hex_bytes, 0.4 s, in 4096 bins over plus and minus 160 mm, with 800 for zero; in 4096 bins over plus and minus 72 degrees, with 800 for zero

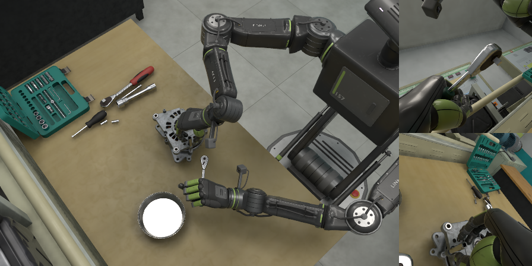R -38 1069 558, -1 100 -1, -96 -1 30, 19, tips 15 30 124, 24 64 125, 6 64 125, -10 40 66, -22 39 59. L -66 1055 372, -94 34 -4, 34 94 -7, 0, tips 26 -67 106, 21 -44 62, 5 -40 64, -10 -36 59, -18 -33 50. Camera 1968, -1 88 47, 100 1 0

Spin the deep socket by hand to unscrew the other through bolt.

800800800800800800E0F7FF8367FF8007CE8008007C68008008008008008008007FF800800800800800FFF800800800800800800800800800800800800800800800
